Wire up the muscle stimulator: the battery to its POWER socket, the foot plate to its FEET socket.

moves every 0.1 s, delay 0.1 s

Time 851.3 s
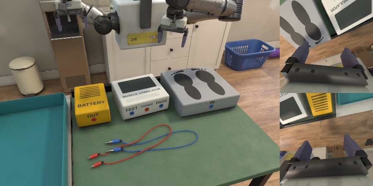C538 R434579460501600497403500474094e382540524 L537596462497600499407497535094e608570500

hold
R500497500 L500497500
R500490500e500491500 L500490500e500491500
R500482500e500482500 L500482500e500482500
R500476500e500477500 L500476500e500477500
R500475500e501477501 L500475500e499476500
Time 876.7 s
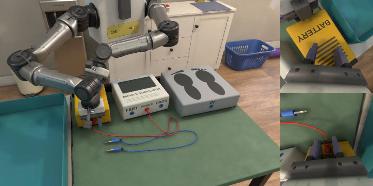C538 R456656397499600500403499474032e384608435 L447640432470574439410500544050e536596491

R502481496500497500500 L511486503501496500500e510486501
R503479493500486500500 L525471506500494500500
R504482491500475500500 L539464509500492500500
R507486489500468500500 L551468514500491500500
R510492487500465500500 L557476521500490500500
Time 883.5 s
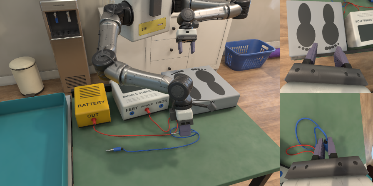C538 R546649380516594471497471404012e467608435 L562619487502574433400500496050e637581544

hold
hold
hold
hold
hold
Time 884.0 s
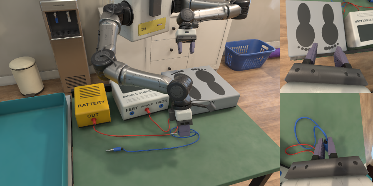C538 R545649379516594471497471404012e467608435 L561619486502574433400500496050e637581544

hold
hold
hold
R507500503501505500500
R514501506503511500500
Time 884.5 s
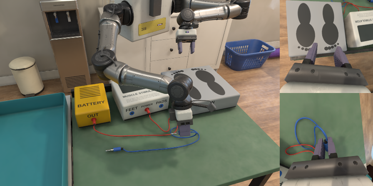C538 R545649379516594471496471404012e468608435 L561619486502574433400500496050e637580544

R524501510505517499500
R531502512506523499500
R536502514507526499500
R537501515508527499500
R537501516508528499500
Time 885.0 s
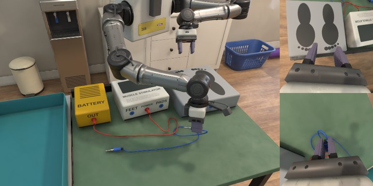C538 R560650385507597477460482410012e484608437 L561619486502574433400500496050e637580544

R536503517507528499500
R536504520507528499500
R534504522508527498500
R530506525508527498500
R525507527507526499500
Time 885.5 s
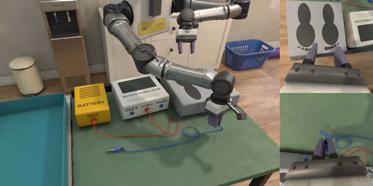C538 R579652396501599490420495441012e508606445 L561619486502574433400500496050e637580544

R519508526506522500500
R512507523505518499500
R506506517504513499500
R502504511503508500500
R501502506501504500500
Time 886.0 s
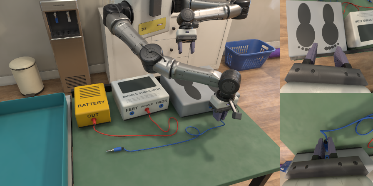C538 R586655408500600499404500471012e516608450 L561619486502574433400500496050e637580544

hold
hold
hold
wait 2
R501500499
hold
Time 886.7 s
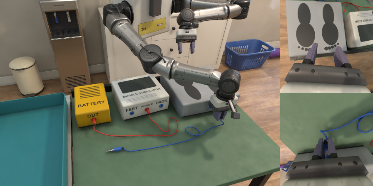C538 R586656409500600500404500473012e516609450 L561619486502574433400500496050e637580544

hold
hold
hold
R501501504
R502502508
R501502509
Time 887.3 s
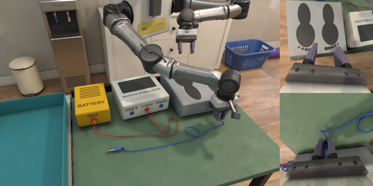C538 R587656409500600500404500473012e516609450 L561619486502574433400500496050e637580544

R499501508
R498500508
R498500510
R497500511501500500500
R496500512
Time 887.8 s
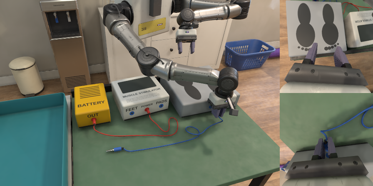C538 R587656414500600499404500473012e512612449 L561619486502574433400500496050e637580544

R496501512502500501500
R496502513503500501500
R496502514503500501500
R495502517
R496502517
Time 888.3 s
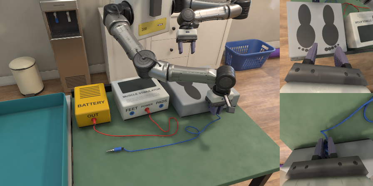C538 R585656418500600501403500474012e508614447 L561619486502574433400500496050e637580544

R497501512
hold
hold
hold
hold
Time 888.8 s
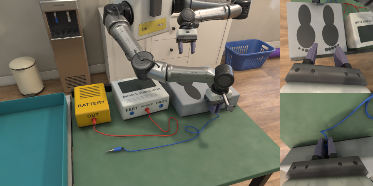C538 R585656420500600501404500474012e507615447 L562619486502574433400500496050e637580544

R498501507502500501500
R499500503501500500500
R500500500
R500500497
R500499497500500500500
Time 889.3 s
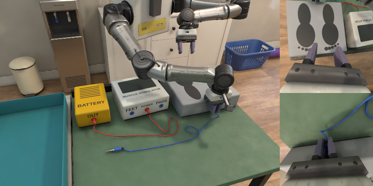C538 R585656420500600501404501474012e508615447 L561619486502574433400500496050e637580544

hold
hold
R500499498499501500520
hold
hold
R500500499500500500500
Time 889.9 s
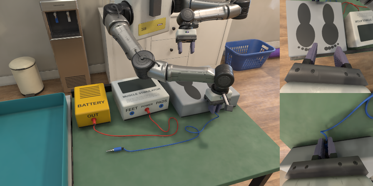C538 R585656420500600501403500474012e508615447 L561619487502574433400500496050e637580544

R500500499
hold
hold
hold
R499488498500499500500 L490502494500504500500
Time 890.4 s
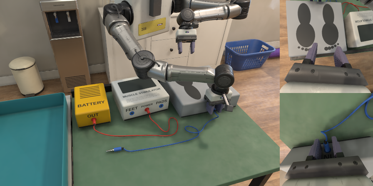C538 R585656419500600501403500474032e508614447 L561619486502574433400500496050e637580544

R495477494499497500500 L478504487500509500500
R484472485495491498500e481492489 L464506478500514500500e480504475
R473475478490484496500 L454508472500517500500e474503469
R462485476486481495500 L448509470500520500500e469507467
R457495476483480495500 L446510470500521500500e467507468
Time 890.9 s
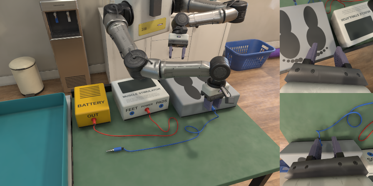C538 R577645413505599491409501458032e500611442 L545623476488574434402500518050e629582534

R455501477482481495500 L446510470500521500500e466506470
R455503477481481496500 L447511470500521500500e465507472
R454503477482481499500 L447511470500521500500e462506474
R453502476484481501500 L447512470499521500500e460505475
R450504476487481503500 L449515470500521500500e458507477
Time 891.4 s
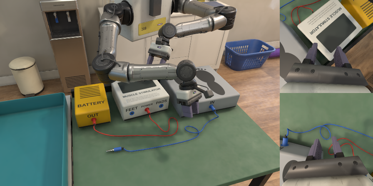C538 R552646400519591463430486430032e468613436 L516629460464575444416500554050e610585518

R449502476490481506500 L451515472500520500500e458506480
R448505477495480509500 L457516475500518500500
R448504479499480511500 L465515481500515501500
R449504480504481513500 L477513487500511501500
R451504481508481514500 L486511491499507500500
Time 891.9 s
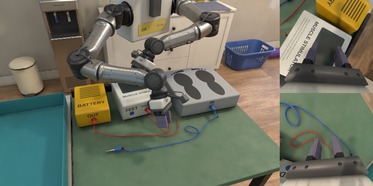C538 R525647388521589460462470412032e442609439 L493636447448574459437499578050e589590508

R452504482512481514500 L494509495
R452505483514481514500 L498508499500501500500
R452504483514481513500 L500507500
R454504484514481511500 L501509500
R459504486512483508500
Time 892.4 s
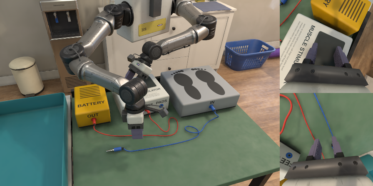C538 R499650378507599487501487401032e435604440 L491639445445574461441500581050e585594507

R466503488509485506500
R475502492505489504500
R484501495502492502500
R492501497501496501500
hold
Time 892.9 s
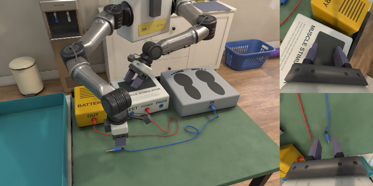C538 R484651372500600500523500403032e436602439 L491639445445574461441500581050e585594507

hold
hold
R500500501
hold
hold
R500500502
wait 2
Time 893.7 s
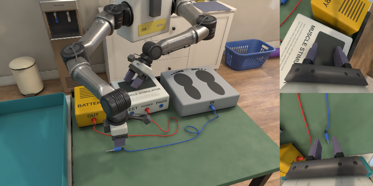C538 R484651372500600500523500403032e436602439 L491639445445574461441500581050e585594507

hold
R500510501
R500519501
R500526501e503506501
R500527501500500500468
R500523500
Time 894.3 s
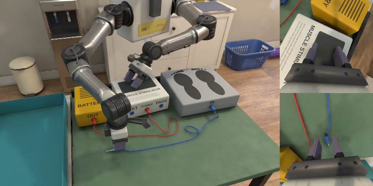C538 R484657373500600500523500403032e437604439 L491639445445574461441500581050e585594507

R500517501
R500508501
hold
hold
hold
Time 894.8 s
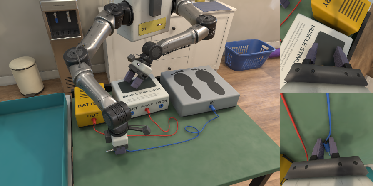C538 R484665373500600500523500403015e438607439 L491639445445574461441500581050e585594507

hold
hold
R501490502
R502479503500502500500
R504475504500512500500
R506478508500524500500
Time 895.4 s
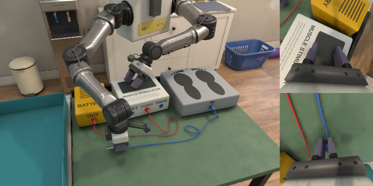C538 R485660373500600500522500402012e437605439 L491639445445574461441500581050e585594507

R511484513500531500500
R514489518500533500500
R517494520501534500500
R517498521501534500500
R517501522500534500500
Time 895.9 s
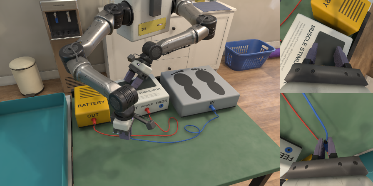C538 R490652380500600500469500405012e435603440 L491639445445574461441500581050e585594507

R516503522500534500500
R514505522500534500500
R512506522500532500500
R506506521500528500500
R502505517500522499500
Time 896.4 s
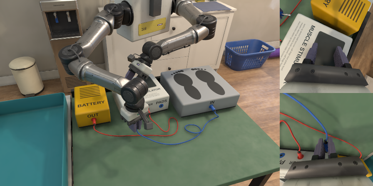C538 R498654391499600499420499441012e433605441 L491639445445574461441500581050e585594507

R500505512501516499500
R499504508501511500500
hold
R500501502
R500501501500500500500
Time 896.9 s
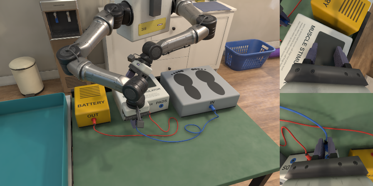C538 R499656397500600500407500464012e431606442 L491639445445574461441500581050e585594507

hold
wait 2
R502502504
R504503508
R502502509
R499501508
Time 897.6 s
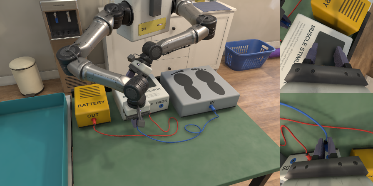C538 R500656399500600500407500464012e430606442 L491639445445574461441500581050e585594507

R497501509
R497500511
R496500511
R496501511
R496501512502500500500
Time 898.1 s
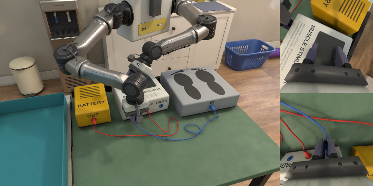C538 R498656403500600499407500464012e427606444 L491639445445574461441500581050e585594507

R495502514503500501500
R495502514503500501500
R494503516
R494502516
R496502513
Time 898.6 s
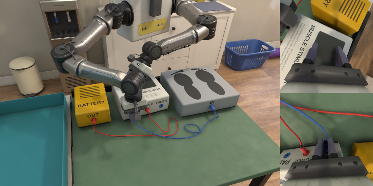C538 R496656408500600501407500464012e424605445 L491639445445574461441500581050e585594507

R496502511
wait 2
R497502511
R497502510
R498501507502500501500
R499501504500500500500
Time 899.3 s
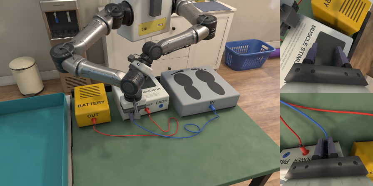C538 R496656408500600500406500465012e423605446 L491639445445574461441500581051e585594507

R500500501
R501500499
R501500498
hold
hold
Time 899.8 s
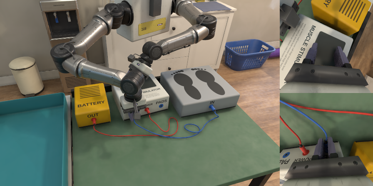C538 R496656408500600500406500465012e424605445 L491639445445574460441500581051e585594507

R501500499499500500520
R500500500
hold
hold
hold
hold
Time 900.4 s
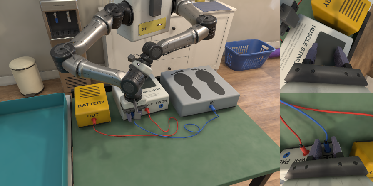C538 R496656408500600500407500465032e423605445 L491639445445574460441500581051e585594507

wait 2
R501489499500500500540e501493498 L501498502500500499540
R502477495499500499540 L504487503500500499540
R505465486491500497540 L512471504500500500540
R509460476483500496540 L521463505500500500540
R512459468479500495540 L528464507500500500538
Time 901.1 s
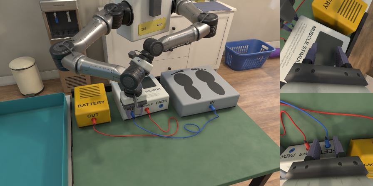C538 R497648405502600494407500465043e423602445 L493633446446574461441500581056e587590507

R514462464479500494540 L532469509
R512468466482500495533 L532473509
R510475471485500496500 L528477508
R508482479488500497500 L521484506
R505488487492500498500 L514489504
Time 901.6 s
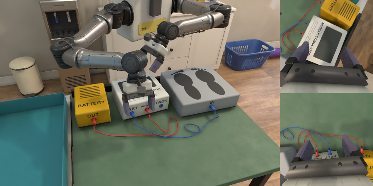C538 R503629388511592461406496465088e426598443 L509617451446574460441500581094e602581513

R502495494 L506495502
hold
hold
L500500500
hold
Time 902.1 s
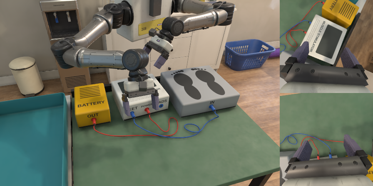C538 R505626384512588455406496466094e427598442 L512614452446574461441500581094e606579515

hold
R500501499
hold
hold
hold
hold
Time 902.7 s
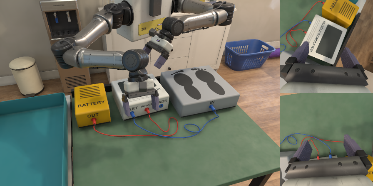C538 R505626384512588455406496466094e427598442 L513614452446574461441500581094e606579515

hold
hold
hold
hold
hold
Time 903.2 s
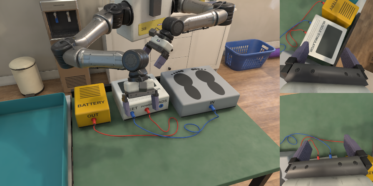C538 R505626384512588455406496466094e427598442 L513614452446574461441500581094e606579515

done
